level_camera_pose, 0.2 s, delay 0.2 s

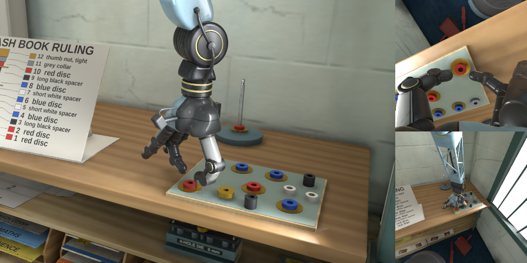R 1 350 752, -2 100 3, -65 -4 76, 33, tips 0 -29 158, 30 123 159, 0 27 160, -30 123 159. Base. Camera 385, 1 32 95, 100 -5 0
R500587438498600503435496576033t500500500i500500500m500500500r500500500 B500500500

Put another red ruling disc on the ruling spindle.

R500591438498600503435496576023t500505500i500502498m500494500r500502498
